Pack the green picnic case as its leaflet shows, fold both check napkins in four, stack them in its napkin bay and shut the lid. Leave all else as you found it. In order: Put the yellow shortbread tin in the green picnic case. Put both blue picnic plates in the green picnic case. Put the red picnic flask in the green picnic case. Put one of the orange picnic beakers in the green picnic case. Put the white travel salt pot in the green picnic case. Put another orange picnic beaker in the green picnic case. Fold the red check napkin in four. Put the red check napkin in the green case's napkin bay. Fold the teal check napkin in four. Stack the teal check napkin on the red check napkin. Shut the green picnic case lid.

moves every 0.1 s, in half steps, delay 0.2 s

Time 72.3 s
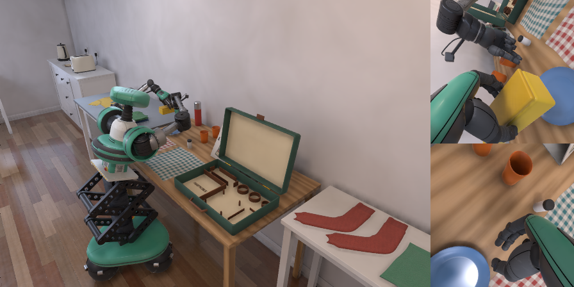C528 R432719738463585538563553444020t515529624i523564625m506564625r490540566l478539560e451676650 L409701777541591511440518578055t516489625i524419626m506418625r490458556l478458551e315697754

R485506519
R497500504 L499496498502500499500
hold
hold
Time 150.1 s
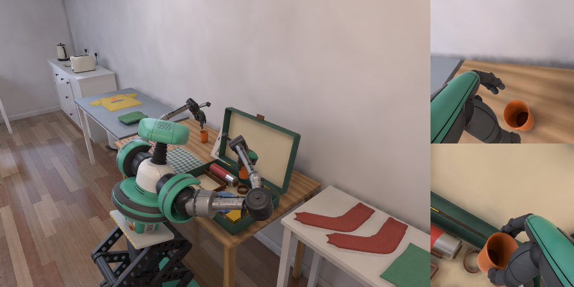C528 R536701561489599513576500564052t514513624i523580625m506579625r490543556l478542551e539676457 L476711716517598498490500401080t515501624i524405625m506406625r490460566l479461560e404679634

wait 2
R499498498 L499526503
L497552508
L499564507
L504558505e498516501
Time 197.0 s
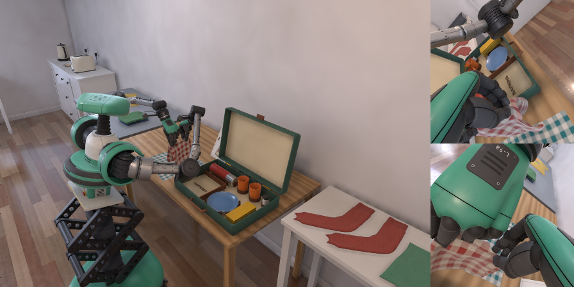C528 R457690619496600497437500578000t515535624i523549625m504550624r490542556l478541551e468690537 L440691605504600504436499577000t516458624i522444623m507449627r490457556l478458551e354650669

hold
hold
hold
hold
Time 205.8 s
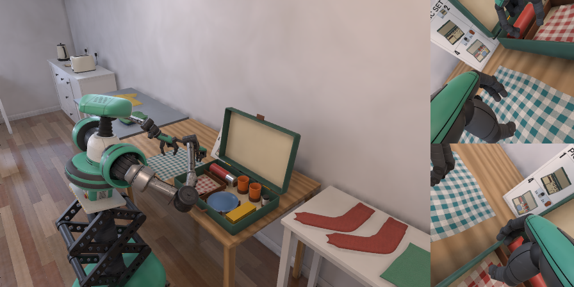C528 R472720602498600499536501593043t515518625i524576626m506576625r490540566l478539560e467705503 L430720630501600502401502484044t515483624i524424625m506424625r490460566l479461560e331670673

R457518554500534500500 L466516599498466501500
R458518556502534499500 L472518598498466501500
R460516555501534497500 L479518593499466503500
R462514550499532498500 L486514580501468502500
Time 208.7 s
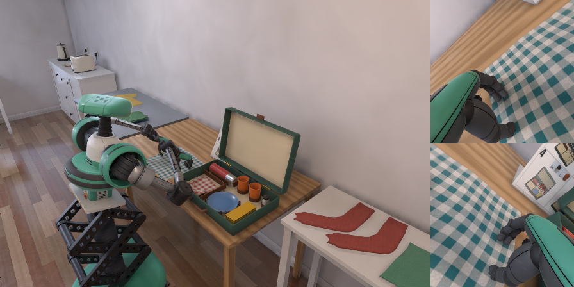C528 R451743624500600500579500561043t515518624i523575625m506576625r490540566l478539560e457718530 L415743673500600500421500439044t514483624i523424625m506424625r490460566l479461560e313676670

Ri500495500m500495500 Li500504500m500504500
Rt500504500i500495500 Lt501495500i500504500m500504500
Rt500505500i500495500m500495500 Lt501495500i500504500m500504500
Ri500495500m500495500 Lt501494500i500505500m500504500
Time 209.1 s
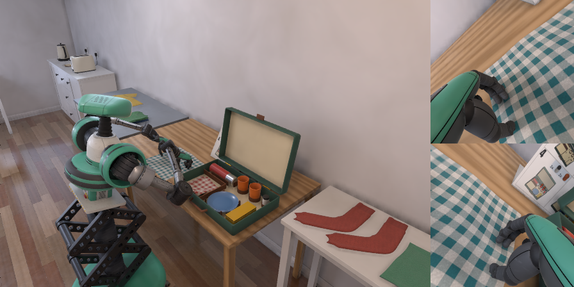C528 R451743624500600500579500561034t515521624i524569625m506569625r490540566l478539560e457718530 L415743672500600500421500439037t514481624i523429625m506430625r490460566l479461560e313676670

Rt500505500i500494500m500495500 Lt501494500m500504500
Rt500506500i500494500m500495500 Lt501493500i500505500m500504501
Ri500494500m500495500 Li500505500m500504500
Rt501506500i500494500m500495500 Lt501492499i500505500m500505500
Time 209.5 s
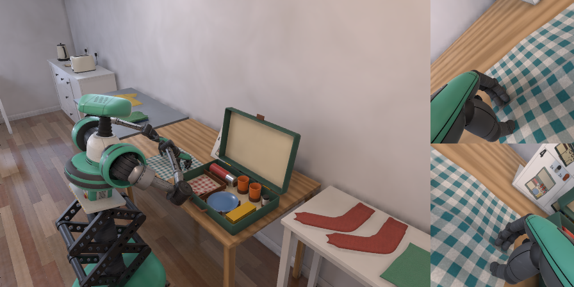C528 R451743624500600500579500561025t515523625i524563626m506564625r490540566l478539560e457718530 L415743672500600500421500439030t514479625i524434625m506435625r490460566l479461560e313676670

Rt501507500i500494500m500495500 Lt501492499i500505500m500505500
Rt501507500i500494500m500495500 Lt501492499i500505500m500505500
Rt500507499i500493499m500495500 Lt500494500i500505500m500505500
Rt500507499i500493499m500495500 Lt500495500i500505500m500505500
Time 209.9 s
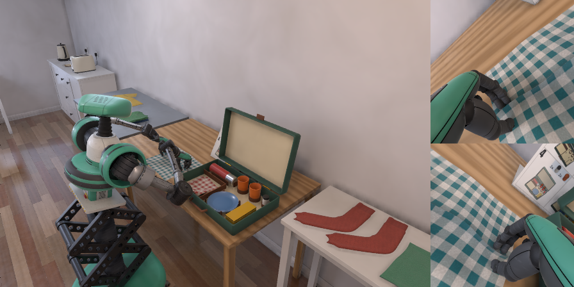C528 R451743624500600500579500561015t515527625i524557626m506558625r490540566l478539560e457718530 L415743672500600500421500439022t514476625i524439625m506439625r490460566l479461560e313676670

Rt500507500i500494499m500495500 Lt500495500i500505500m500505500
Rt500506500m500495500 Lt500494500i500505500m500505500
Rt500503499i499498499 Lt500493500i500505500m500505500
Rt501515496i497494498m499493497r500500499l501500499 Lt500492500i500506499m500505500
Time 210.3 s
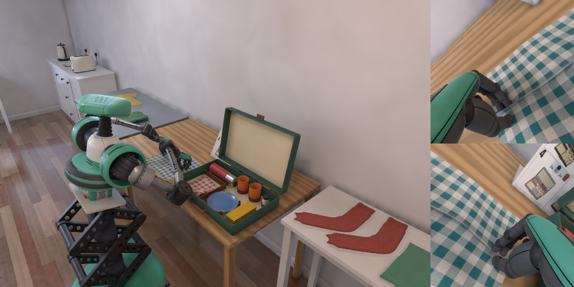C528 R451743624500600500579500561002t515533625i525549625m506552626r490540566l478539560e457718530 L415743672500600500421500439009t515470625i524446626m506446625r490460566l479461560e313676670

Rt503526491i496489496m499489494r500500497l501500497 Lt500491499m500505500
Rt504533486i495486494m498486492 Lt500489499
Rt504532486r500500497l501500497 L499510503t500488498
Rt504532486i494488494r500500497l501500497 Lt500490499
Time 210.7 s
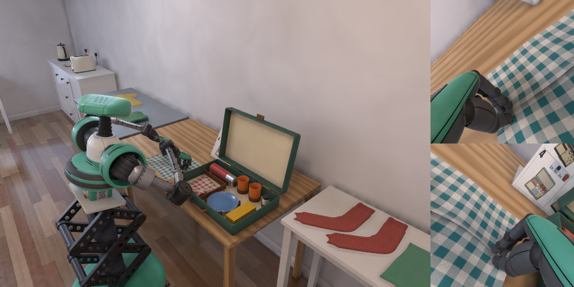C528 R451743624500600500579500561000t514535625i524547625m507549626r490540564l479539559e457718530 L415743672500600500421500439002t515468626i524451625m507451626r490460566l479461560e313676670

Lt501482494i498506497m499507496r500500499l500500499
Ri495487494r500500497l500500498 Lt502472489i496511495m498511493r500500497l500500497
Ri494488494r500501497l500500498 Lt504465483i494514493m497515490l501500497
Rl500500498 Lt504466484m497515491r500500497
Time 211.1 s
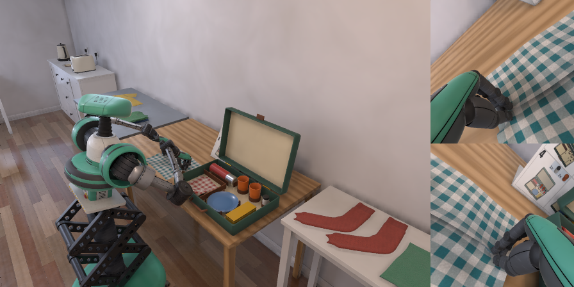C528 R451743624500600500579500561000t514536625i525546624m507549626r490540561l479539555e457718530 L415743672500600500421500439000t515465626i524452625m507452626r490460566l479461560e313676670

R500508500r500501498l500501498 Li494513494r500500497l501499498
Rr500501498 L500510500t503467485l500500498
Lr500500497l500500498
Rr500501499l500501499 Lr500500497l500500498
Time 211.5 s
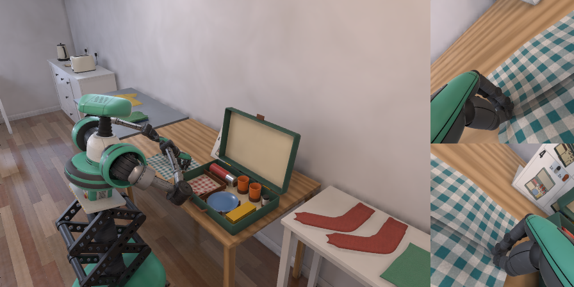C528 R451743624500600500579500561000t514536625i524545624m507549626r490541558l479540553e457718530 L415743672500600500421500439000t516463625i526454624m507453625r490460562l479460556e313676670

R501508502r500501499 L500510500l500499498
Rl500501499 Lr500499497l500499498
Rr499501499 Ll500499498
R500508500
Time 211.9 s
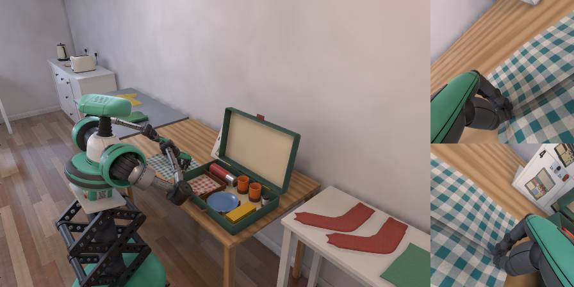C528 R451743624500600500579500561000t513536625i524544623m507549626r490542556l478541551e457718530 L415743672500600500421500439000t515463625i524453624m506453625r490460559l479460553e313676670

Lr499499499l500499499
Ll500499499
Lr499499499
Lr500498499
hold
Lr500499500
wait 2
R507482505 L506482508
R516454510 L513456514
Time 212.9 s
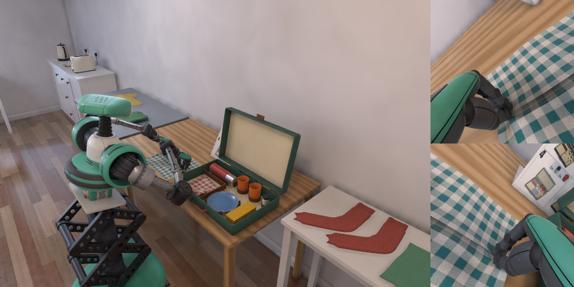C528 R451743624500600500579500561000t513536625i524544623m507549626r490543556l478542551e457718530 L415743672500600500421500439000t515463625i524453624m506453625r490457556l478458551e313676670

R522434514m497485491 L518434518
R519436511 L516436514
R510458506 L509458509
L504484503
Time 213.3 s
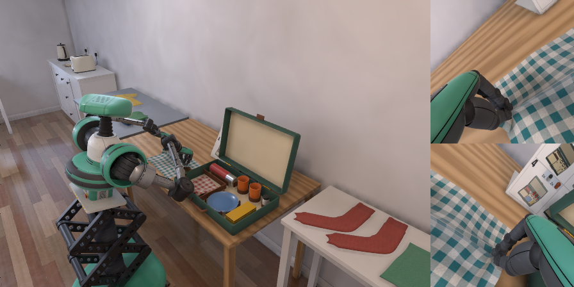C528 R453735626500600500579500561000t513536625i523543623m507549626r490543556l478542551e458715533 L418736674500600500421500439000t515463625i524453625m506453625r490457556l478458551e314674671

hold
hold
hold
hold
R510470506e510482511 L508470507
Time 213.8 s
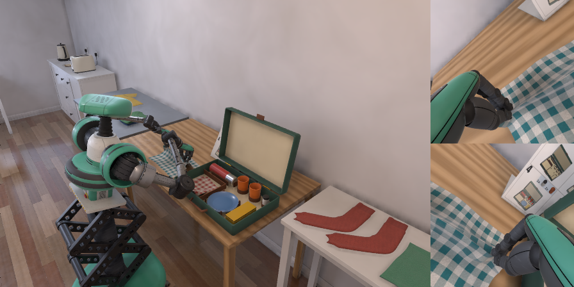C528 R455730627500600500579500561000t513536625i523543623m506549626r490543556l478542551e459713535 L419730676500600500421500439000t515463625i524453625m506453625r490457556l478458551e315673671

R520440513e514466524 L516440514
R527416518 L525418519
R528410520 L527412523e527470505
R531406523 L530408525
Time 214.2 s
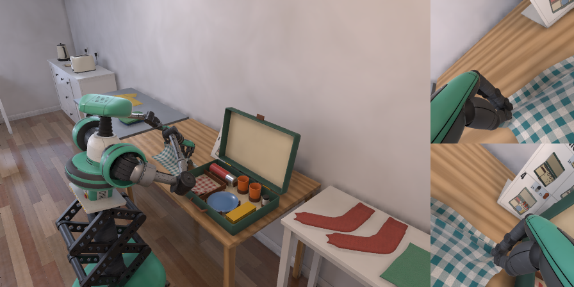C528 R457722629500600500579500561000t513536625i523543623m506549626r490543556l478542551e460710538 L421722677500600500421500439000t515463625i524453625m506453625r490457556l478458551e316672671

R535410525 L534410528
R542420531 L542422531
R549434536e510436529 L549434536502500499500
R552456539e513438518 L553456541
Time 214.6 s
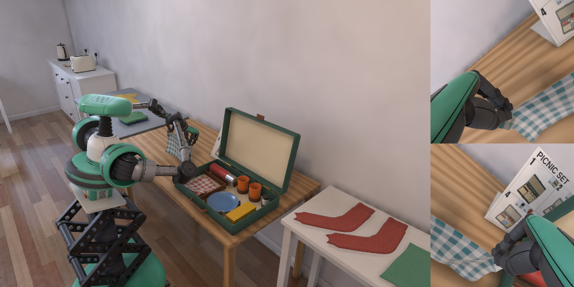C528 R464703634499600499579501561000t513537625i523543623m506549626r490543556l478542551e462700546 L428703683500600499421500439000t515463625i524453625m506453625r490457556l478458551e323666672

R552480539e512446510 L552480539
R541516529e508472498 L539518530
R524542517e505502488 L521546516
R498560496e503530479 L495562498
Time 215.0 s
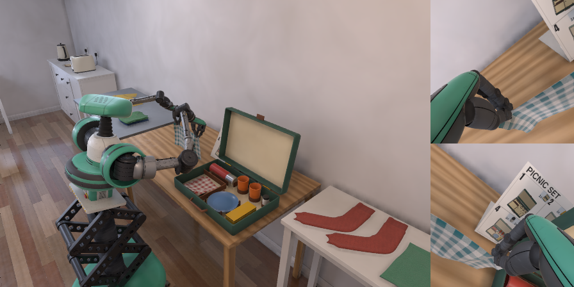C528 R474696642499600499579501561000t513537625i523543623m506549626r490543556l478542551e464687552 L439696691500600499421499439000t515463625i524453625m506453625r490457556l478458551e334663673

R478564482e504542471 L473562482
R462560472 L461558470
R456560464 L455560466
R453556463 L452556466
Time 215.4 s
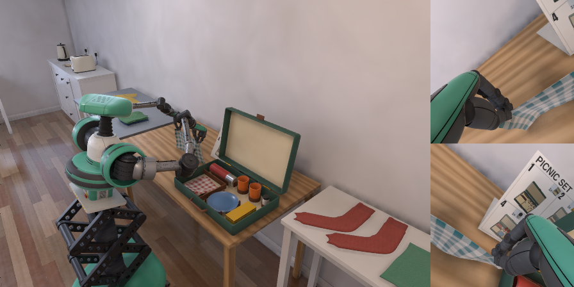C528 R473708641500600500579500561000t513537625i523543623m506549626r490543556l478542551e465690548 L437708690500600500421500439000t515463625i524453625m506453625r490457556l478458551e333666673

R450556462 L450556462
R450556462 L448554461
R450554462 L448552461e452508492
R452548461 L450548462
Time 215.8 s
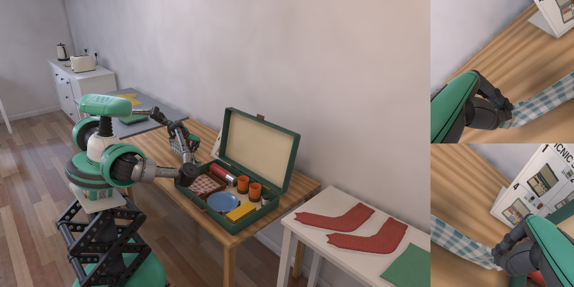C528 R463719634500600500579500561000t513537625i523543623m506549626r490543556l478542551e465700541 L427720682500600500421501439000t515463625i524453625m506453625r490457556l478458551e323670673

R453542463 L454542465
R454538465e497520475 L454538465498500501500
R455534466e496516478 L455534466
R456532464e494518478 L455530466
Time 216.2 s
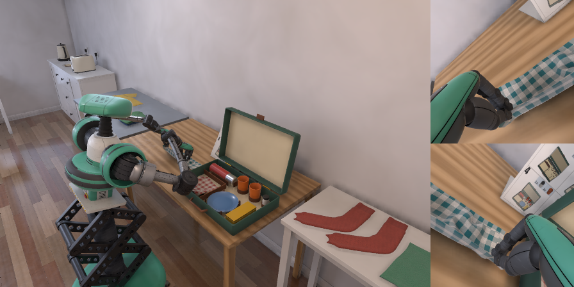C528 R453729626500600500579500561000t513537625i523543623m506549626r490543556l478542551e463707535 L417730674500600501421501439000t515463625i524453625m506453625r490457556l478458551e314672671

R457530466e493520481 L455530466
R457530466e492520484 L455530466
R461526470e492516484 L461528470
R475516481 L475518481
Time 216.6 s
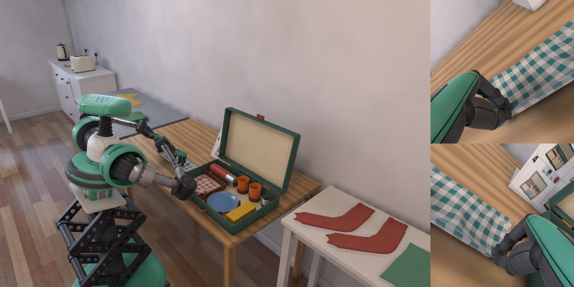C528 R444736619500600500579500561000t513537625i523543623m506549626r490543556l478542551e462711530 L408736667500600500421500439000t515463625i524453625m506453625r490457556l478458551e306674668

R489506492
R499502498
hold
hold
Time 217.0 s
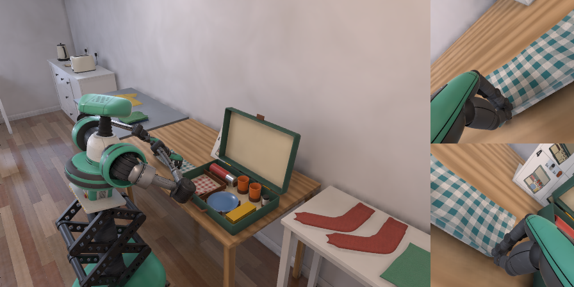C528 R439739615500600500579500561000t513537625i523543623m506549626r490543556l478542551e461713528 L403739664500600500421500439000t515463625i524453625m506453625r490457556l478458551e301674666

hold
Rt505524490i498497498m499491494r500500502l500500501 Lt503474489i497508496m499508494r500501501l501501501
Rt503507497i501509502m500505498r500498506l501497503 Lt501493496i500493501m500493499r500502503l500500503
Rt502492499i501520502m499517499r501497507l501498505 Lt500509499i500481502m500483500r500503507l501503506
Rt502487500i500520501m499518500r500498507l501498507 Lt499514499i500483501m499481500r500501506l501502507
